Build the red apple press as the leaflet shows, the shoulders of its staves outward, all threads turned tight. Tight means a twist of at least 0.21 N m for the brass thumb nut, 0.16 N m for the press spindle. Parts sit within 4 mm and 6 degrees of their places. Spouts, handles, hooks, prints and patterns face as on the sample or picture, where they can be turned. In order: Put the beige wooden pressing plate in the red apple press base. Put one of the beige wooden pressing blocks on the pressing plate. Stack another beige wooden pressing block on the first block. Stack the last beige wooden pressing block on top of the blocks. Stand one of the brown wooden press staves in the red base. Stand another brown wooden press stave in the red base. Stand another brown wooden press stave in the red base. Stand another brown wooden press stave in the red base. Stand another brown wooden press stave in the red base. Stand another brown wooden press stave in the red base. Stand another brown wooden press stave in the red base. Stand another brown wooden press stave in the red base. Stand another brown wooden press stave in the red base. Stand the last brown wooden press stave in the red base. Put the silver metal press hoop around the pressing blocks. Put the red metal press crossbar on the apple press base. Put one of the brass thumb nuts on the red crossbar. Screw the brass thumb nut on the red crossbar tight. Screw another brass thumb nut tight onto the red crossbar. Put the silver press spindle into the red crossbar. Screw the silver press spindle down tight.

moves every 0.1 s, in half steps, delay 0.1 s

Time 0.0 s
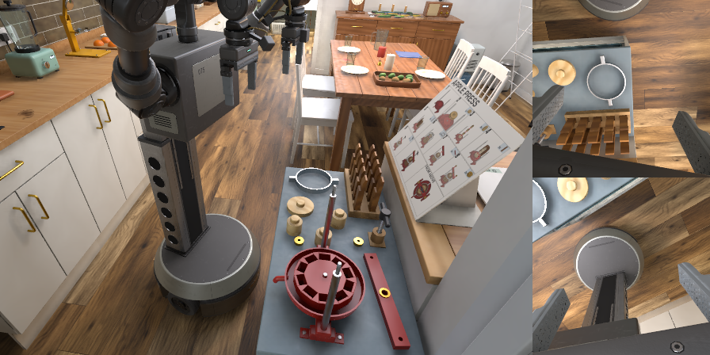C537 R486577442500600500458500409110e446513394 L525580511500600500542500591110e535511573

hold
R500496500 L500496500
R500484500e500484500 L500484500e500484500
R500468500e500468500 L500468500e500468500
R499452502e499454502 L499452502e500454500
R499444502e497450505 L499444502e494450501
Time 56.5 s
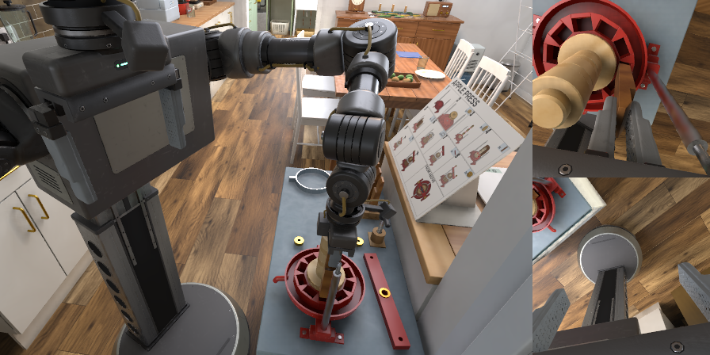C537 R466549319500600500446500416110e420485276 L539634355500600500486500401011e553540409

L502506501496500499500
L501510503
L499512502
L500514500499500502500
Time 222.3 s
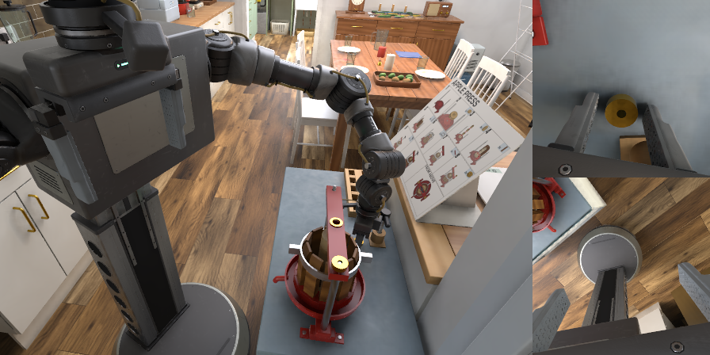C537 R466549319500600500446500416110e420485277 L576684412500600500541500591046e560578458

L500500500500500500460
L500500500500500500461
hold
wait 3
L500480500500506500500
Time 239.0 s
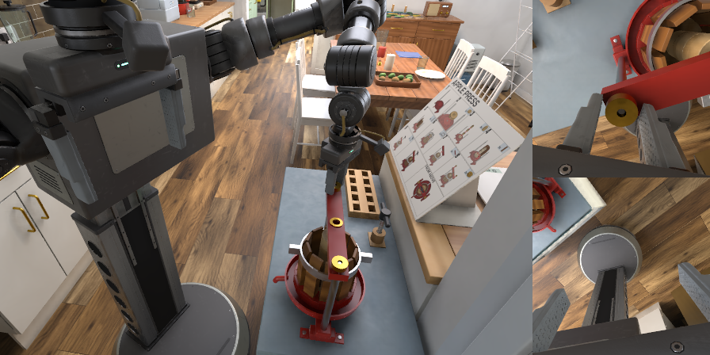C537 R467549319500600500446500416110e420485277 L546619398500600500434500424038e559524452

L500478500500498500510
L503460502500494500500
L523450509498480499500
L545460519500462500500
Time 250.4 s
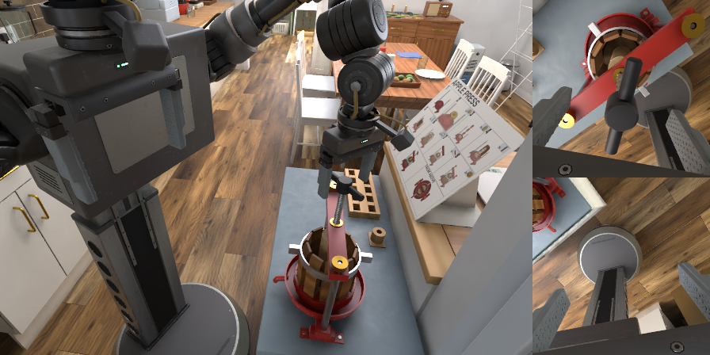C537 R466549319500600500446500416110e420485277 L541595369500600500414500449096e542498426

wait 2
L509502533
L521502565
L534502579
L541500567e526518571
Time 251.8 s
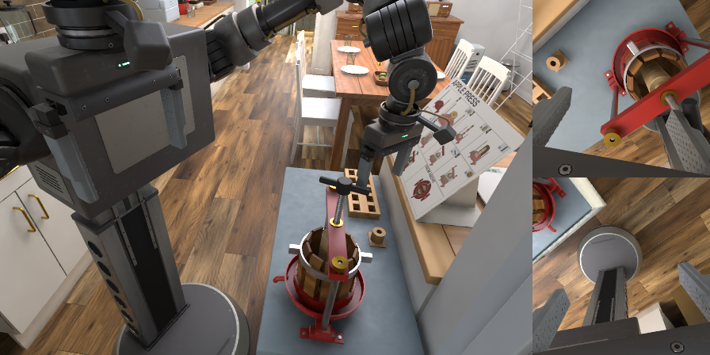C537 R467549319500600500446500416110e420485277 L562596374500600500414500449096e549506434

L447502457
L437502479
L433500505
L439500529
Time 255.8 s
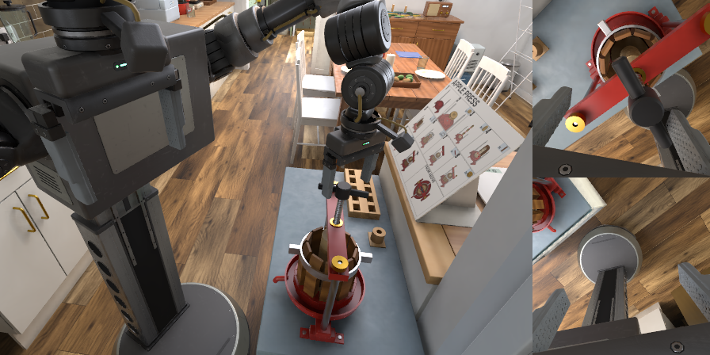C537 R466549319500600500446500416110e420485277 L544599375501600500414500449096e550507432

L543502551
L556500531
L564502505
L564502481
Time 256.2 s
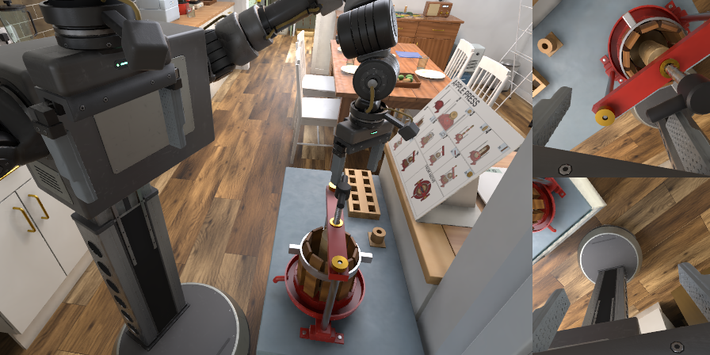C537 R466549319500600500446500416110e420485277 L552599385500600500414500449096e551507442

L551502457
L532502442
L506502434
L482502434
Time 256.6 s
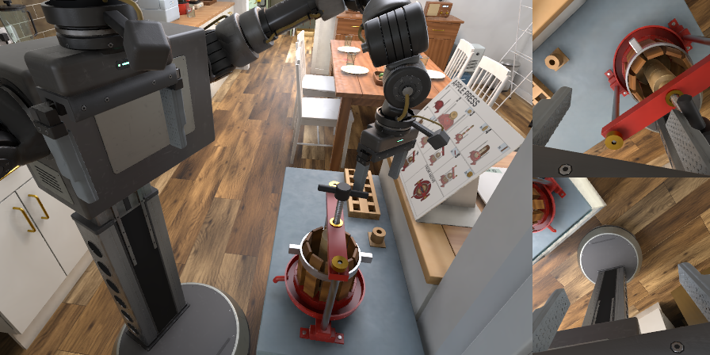C537 R467549319500600500446500416110e420485277 L562599376500600500414500449096e551509436

L458500447
L443500466
L434500494
L435500517e497488512
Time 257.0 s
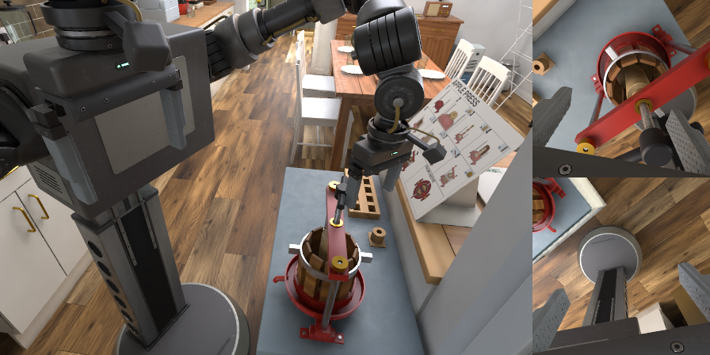C537 R467549319500600500446500416110e420485277 L553600367500600500414500449096e550510426

L447500542e502486533
L466500557
L491502566
L515502566
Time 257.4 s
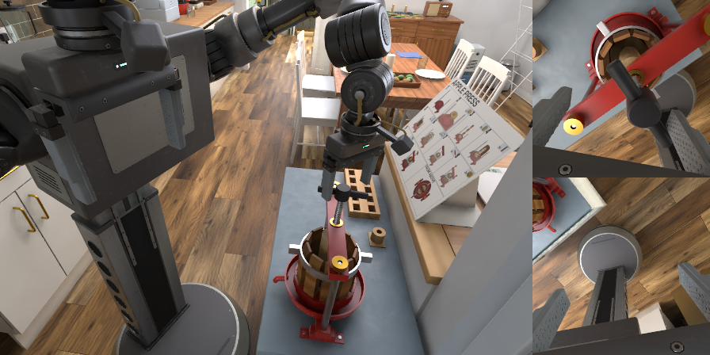C537 R466549319500600500446500416110e420485277 L544600375501600500414500449096e550508431

L540502554
L556502536
L565502511
L565502486
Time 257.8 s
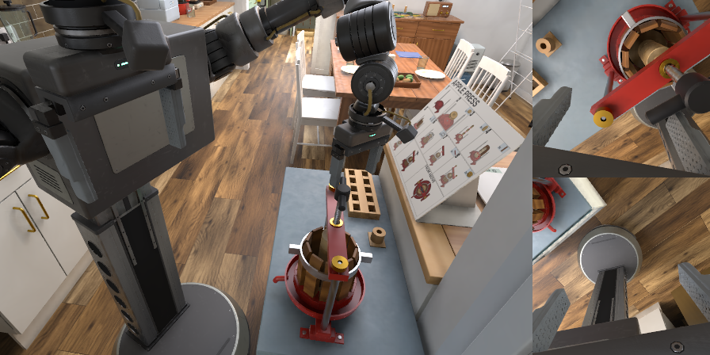C537 R466549319500600500446500416110e420485277 L552600385500600500414500449096e552509442

L554500460
L536502444
L511502435
L491500436e486498439
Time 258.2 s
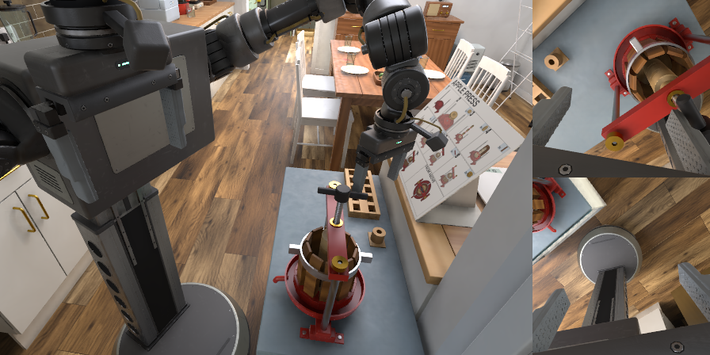C537 R467549319500600500446500416110e420485277 L562601377500600500414500449096e552511437

L486500457
hold
L498500499
hold
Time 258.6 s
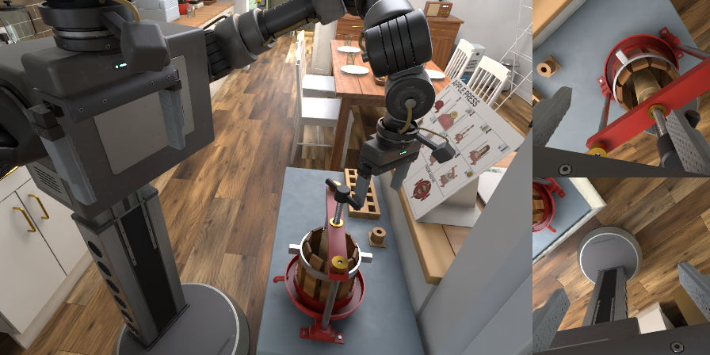C537 R466549319500600500446500416110e420485277 L560601370500600500414500449096e551511428

hold
L497500498
L493500495
L490500493
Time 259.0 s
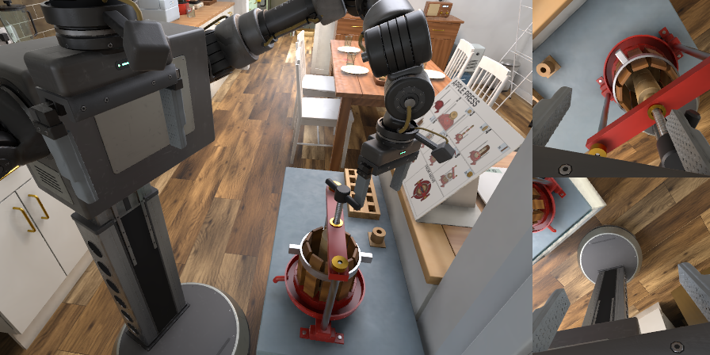C537 R467549319500600500446500416110e420485277 L560601369500600500414500449096e551511428

L488500492
L488500492
L488500492
L487500491
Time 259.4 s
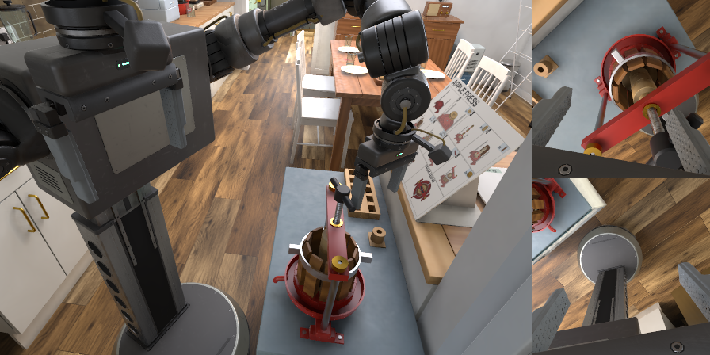C537 R467549319500600500446500416110e420485277 L558601368500600500414500449095e550511427

L487500491
L484500492
L482500490
L480500491
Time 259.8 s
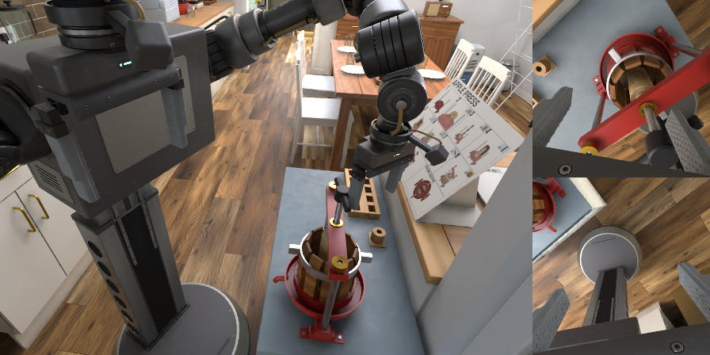C537 R467549319500600500447500415110e420485277 L556601368500600500414500449095e550511426

L480500491
L480500491
L481500492
hold
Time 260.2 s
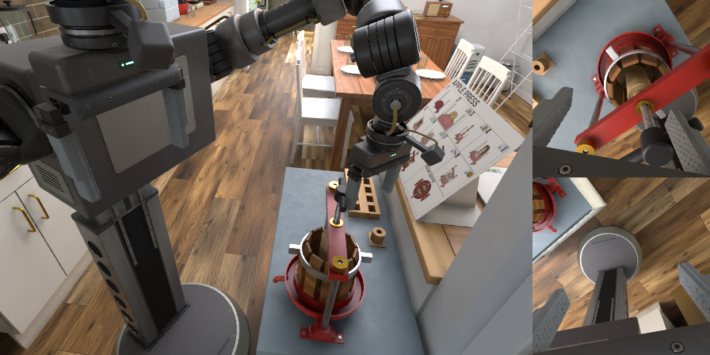C537 R467549319500600500447500415110e420485277 L555601368501600500414501449094e550511426

L496500495500500500500
hold
L495500494
hold
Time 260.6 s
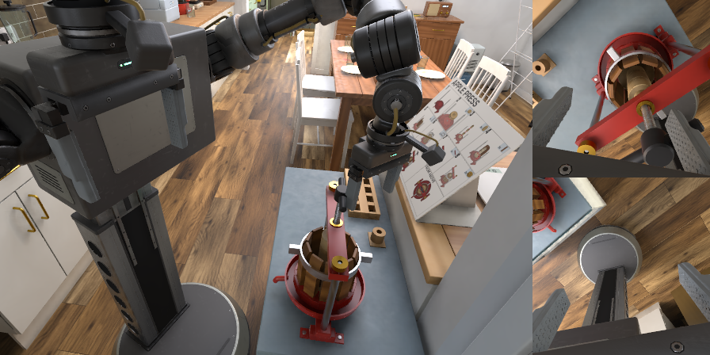C537 R467549319500600500446500416110e420485277 L555601368501600500414501449094e550511426

hold
hold
L500492493498500503500
L506478495
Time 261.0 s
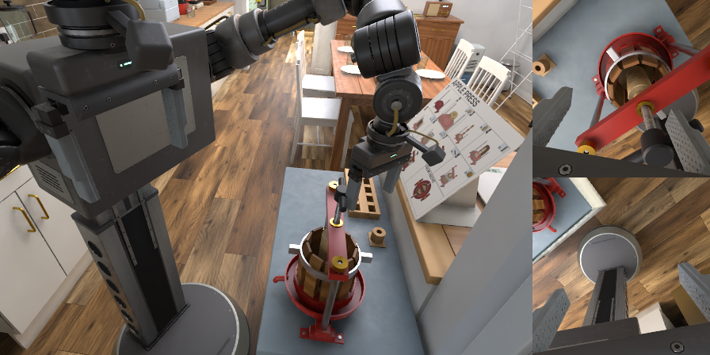C537 R467549319500600500446500416110e420485277 L555601367501600500414501449095e550511426

L505450496498500503500
L501428506
L488418518
R501500503 L475418529
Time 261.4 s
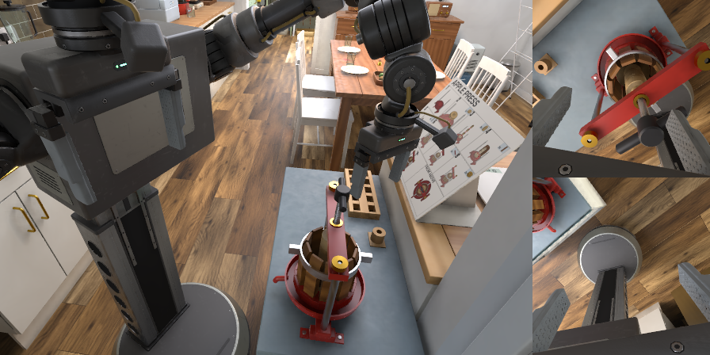C537 R466549319500600500446500416110e419485277 L556590367499600499414499449096e548507427

L466426535e471446539
L465438534e465444537
L469454527e470454530
L478468519
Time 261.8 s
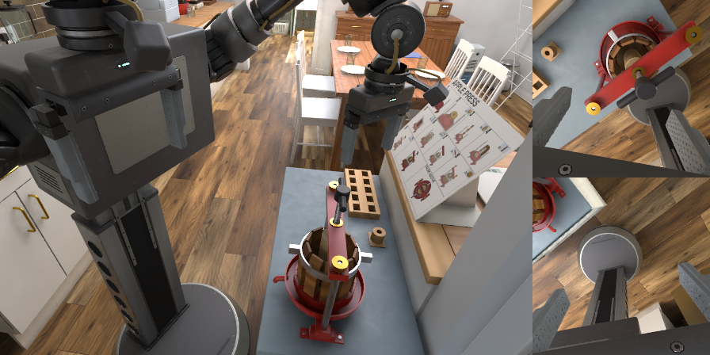C537 R467549319500600500446500416110e420486277 L550577374500600499414499449096e542496435

L489484509
hold
hold
hold
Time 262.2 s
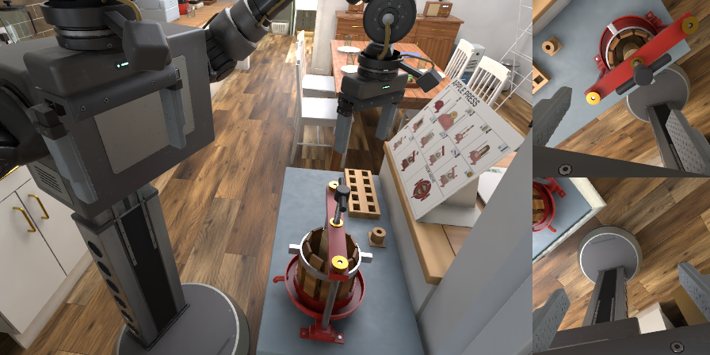C537 R467549319500600500446500416110e420485277 L548574375499600499414499449096e540492438

hold
hold
hold
hold
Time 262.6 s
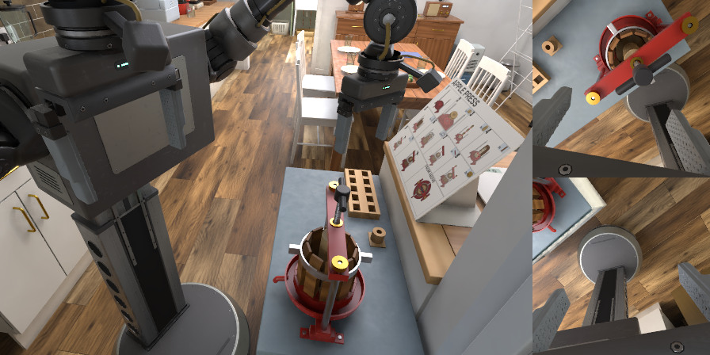C537 R466549319500600500446500416110e420485277 L547574375499600499414499449096e540493438

L500500500
hold
hold
hold
hold
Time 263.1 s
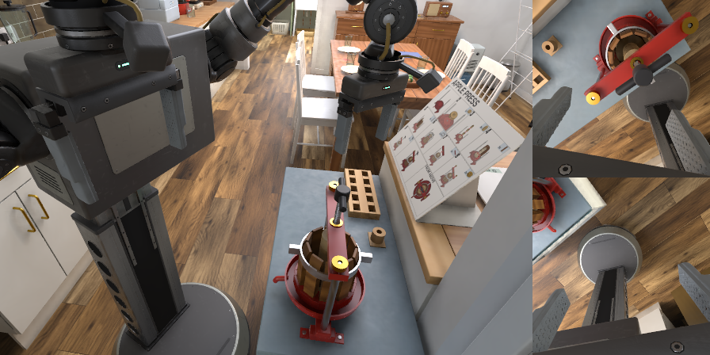C537 R467549319500600500446500416110e420485277 L547574375499600499414499449096e540493438

hold
hold
hold
hold
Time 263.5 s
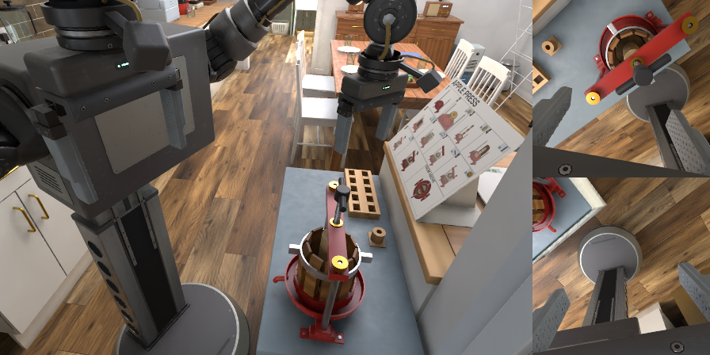C537 R467549319500600500446500416110e420485277 L547574375499600499414499449096e540493438

done
